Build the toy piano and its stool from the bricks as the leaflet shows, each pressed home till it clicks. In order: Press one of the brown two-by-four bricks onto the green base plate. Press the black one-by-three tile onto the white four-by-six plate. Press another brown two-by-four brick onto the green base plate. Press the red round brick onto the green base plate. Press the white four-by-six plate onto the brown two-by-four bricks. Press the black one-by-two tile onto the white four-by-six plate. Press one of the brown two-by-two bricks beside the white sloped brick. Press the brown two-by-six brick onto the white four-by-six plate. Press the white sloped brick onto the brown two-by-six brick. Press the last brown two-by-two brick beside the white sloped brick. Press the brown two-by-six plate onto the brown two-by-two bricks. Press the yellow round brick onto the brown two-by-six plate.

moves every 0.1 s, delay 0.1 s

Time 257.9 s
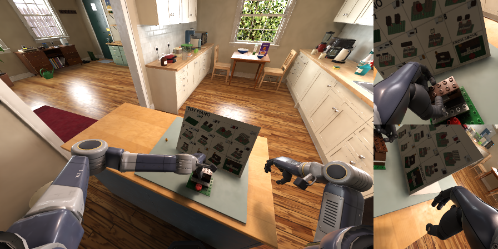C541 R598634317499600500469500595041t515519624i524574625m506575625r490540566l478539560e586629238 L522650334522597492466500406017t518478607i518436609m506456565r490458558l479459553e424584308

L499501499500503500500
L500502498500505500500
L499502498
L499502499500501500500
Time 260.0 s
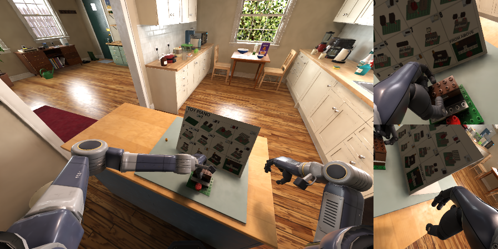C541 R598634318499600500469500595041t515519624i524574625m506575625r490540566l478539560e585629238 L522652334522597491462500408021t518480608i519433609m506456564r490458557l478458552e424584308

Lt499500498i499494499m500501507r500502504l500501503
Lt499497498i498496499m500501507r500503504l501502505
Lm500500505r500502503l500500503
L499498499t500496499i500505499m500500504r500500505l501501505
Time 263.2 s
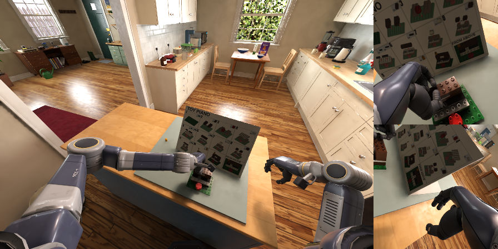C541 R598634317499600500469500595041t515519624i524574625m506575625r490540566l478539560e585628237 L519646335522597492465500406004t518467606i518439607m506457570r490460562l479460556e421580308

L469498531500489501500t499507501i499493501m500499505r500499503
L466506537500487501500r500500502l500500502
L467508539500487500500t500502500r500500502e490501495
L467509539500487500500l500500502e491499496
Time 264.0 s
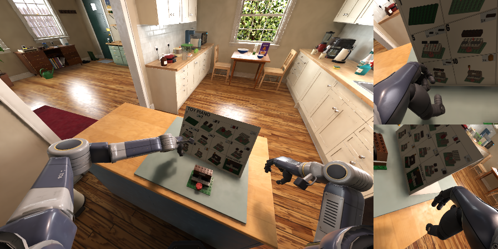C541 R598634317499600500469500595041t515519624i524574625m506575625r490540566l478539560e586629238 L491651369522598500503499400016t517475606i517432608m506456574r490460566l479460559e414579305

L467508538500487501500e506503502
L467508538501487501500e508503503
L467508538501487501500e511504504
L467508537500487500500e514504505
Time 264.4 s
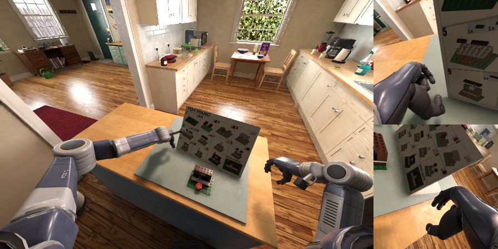C541 R598634317499600500469500595041t515519624i524574625m506575625r490540566l478539560e586629237 L477655386520598504522499403016t517475606i517432608m506456574r490460566l479460559e417581306

L468507535500488500500
L475505528501490501500
L482503520501493501500
L490501510
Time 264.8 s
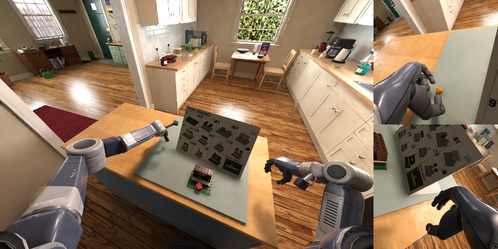C541 R598634317500600500469500595041t515519624i524574625m506575625r490540566l478539560e586629237 L465658400519598507537499407016t517475606i517432608m506456574r490460566l479460559e424583308

L497500502501499500500
hold
hold
L500510498
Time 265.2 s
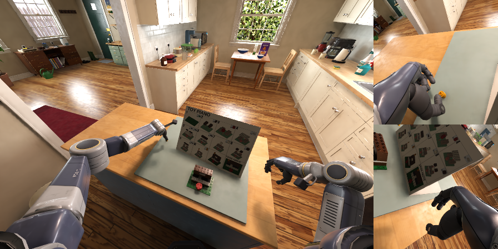C541 R598634317499600500469500595041t515519624i524574625m506575625r490540566l478539560e586629237 L465658401519598507538500407016t517475606i517432608m506456574r490460566l479460559e424583308

L500521498
L500523498500499500500
L499519498
L499511498
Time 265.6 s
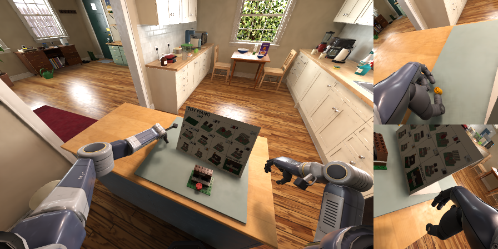C541 R598634317499600500469500595041t515519624i524574625m506575625r490540566l478539560e586629237 L465667400518598507538500408016t517475606i517432608m506456574r490460566l479460559e428588308

L499503498
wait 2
Lt500496500i500504500
Lt500495500i500505500
hold
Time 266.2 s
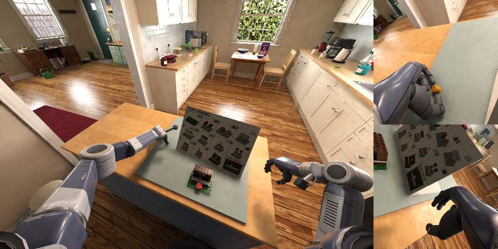C541 R598634317499600500469500595041t515519624i524574625m506575625r490540566l478539560e586629237 L465668400518598507538500408013t517473606i517434608m506456574r490460566l479460559e429589308

Li501505500
Lt500498500i501505500
Li501505500
Lt500497500i500505500
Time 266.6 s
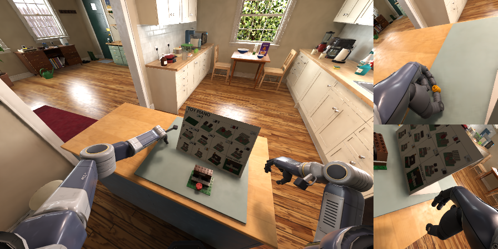C541 R598634317499600500469500595041t515519624i524574625m506575625r490540566l478539560e586629237 L465668400518598507538500408006t517469606i518440608m506456574r490460566l479460559e429589308

Lt500501500i500501500
Lt501496498i501505497m500500498r500500498l500500499
Lt501490495i502510494m500500497r500500497l500500497
Lt501486493i502512492m500500497
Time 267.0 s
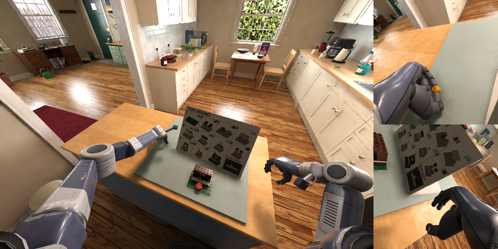C541 R598634317499600500469500595041t515519624i524574625m506575625r490540566l478539560e586629237 L465668400518598507538500408004t518468606i519442608m506456573r490460565l479460559e429589308

L500496499t501488494m500500497r500500497e501495502
L500492499t501486493i503514492m500500497r500500497l501499498
L499490499m500500497l501499498
L499489498m500500497r500500497l501499498
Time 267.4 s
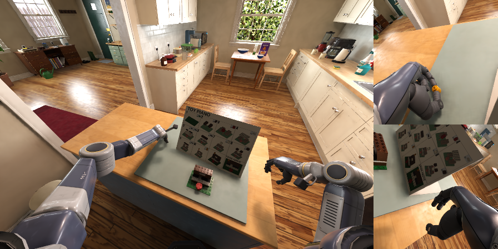C541 R598634317499600500469500595041t515519624i524574625m506575625r490540566l478539560e586629237 L465666400518598508538500408003t518467606i518441608m506456569r491460561l479460555e428586308

L499480499m500500497l500500498
L499473499m500500497r499500497l500500498
L499473498
L499477498t501487493i503515491m500500497r500499498l500499498
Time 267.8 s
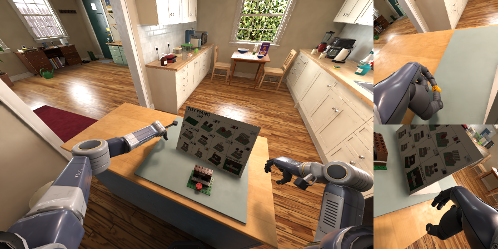C541 R598634317499600500469500595041t515519624i524574625m506575625r490540566l478539560e586629237 L465657400518598508539500408003t518467606i518441608m507456566r490460558l479459553e423582308

L500487499
hold
Lm500499499r499499499
hold
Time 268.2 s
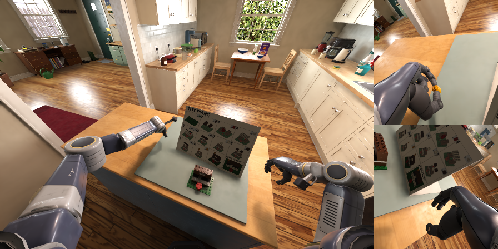C541 R598634317499600500469500595041t515519624i524574625m506575625r490540566l478539560e586629237 L465653400518598508538500408003t517467606i519441608m507456563r491459557l479459551e422581308

L501499496500501500500
L509497486500502500500r500498499e495496499
L518494475500503500500e491494498
L526492466500504500500e489493497
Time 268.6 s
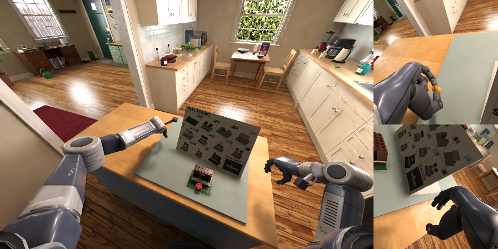C541 R598634317499600500469500595041t515519624i524574625m506575625r490540566l478539560e585629237 L468652396518598507536500407003t517467606i519441608m507455563r490457556l478458551e420579307

L530492460500505500500e491494498
L532492458500506500500
L533492458500506500500
L533492457499505500500e502499501
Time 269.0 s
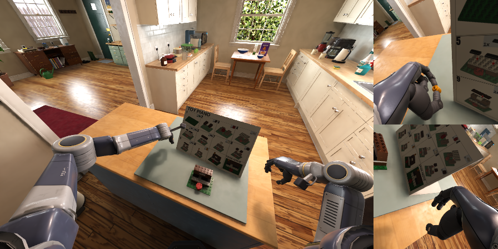C541 R598634317499600500469500595041t515519624i524574625m506575625r490540566l478539560e586629238 L481648380519598506529501404003t517467606i519441608m507455563r490457556l478458551e416578307

L533492457499505500500e505497503
L533492458500506500500e508498504
L533492458500506500500e511500505
L533492458499505500500e514500506
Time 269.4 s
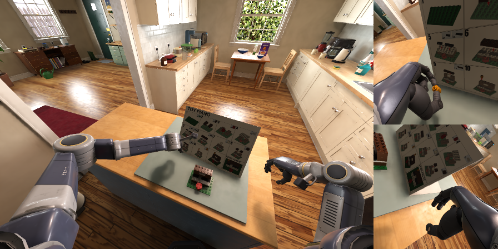C541 R598634317499600500469500595041t515519624i524574625m506575625r490540566l478539560e586629238 L496645361519598505521501402003t517467606i519441608m507455563r490457556l478458551e419577308

L532492458499505500500e518500507
L531493460500506500500t502487494e519502506
L527497464500505500500e519504505
L517507476500503500500e515507503
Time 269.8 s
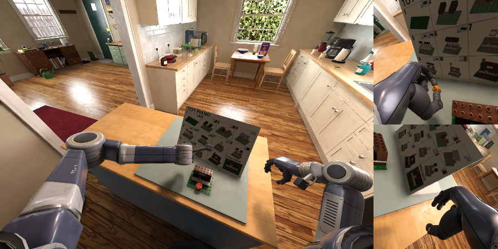C541 R598634317499600500469500595041t515519624i524574625m506575625r490540566l478539560e585629238 L510642343519598503513500401003t517467606i519441608m507455563r490457556l478458551e427578311

L507515489e508510500
L502512496e503507499
hold
hold
